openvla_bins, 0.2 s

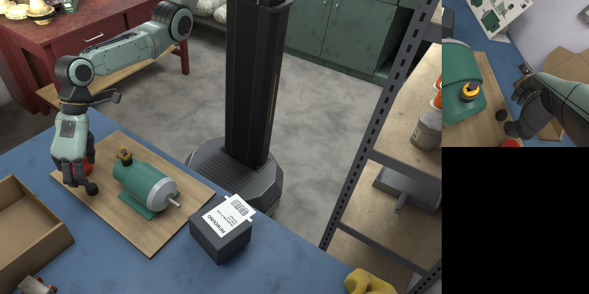R -363 61 890, -8 65 76, -10 75 -65, 52, tips 20 20 148, 31 92 150, 9 91 149, -13 48 79. Base. Camera 771, 0 -72 -70

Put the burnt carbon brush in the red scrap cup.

132 107 109 122 91 119 116 128 128 128 128 128 128 128 128 128 128 128 129 128 128 128
